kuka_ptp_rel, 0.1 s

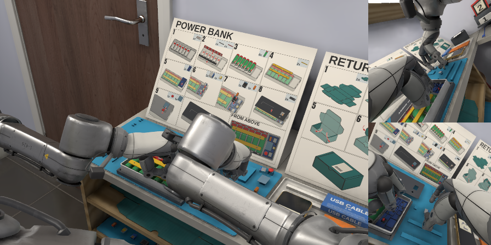R joints 57 57 -74 124 28 -70 91, 621 -145 41, 5 13 -99, 100 1 6, 17, tips 16 27 123, 17 74 123, 7 47 80, -11 43 71. L joints 45 36 -72 117 -6 -48 67, 579 -62 41, 37 -33 -87, -64 58 -50, 0, tips 22 -47 87, 19 -50 134, 6 -47 80, -11 -43 72. Torso joints 651. Base. Camera 65 -489 604, 66 53 -53, 63 -78 0

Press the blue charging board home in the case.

R: PTP_REL {A1 0.04, A2 0.02, A3 0.02, A4 0.03, A5 0.06, A6 -0.02, A7 -0.01}
L: PTP_REL {A1 0.02, A2 -0.03, A3 -0.11, A4 -0.22, A5 -0.14, A6 0.18, A7 0.15}
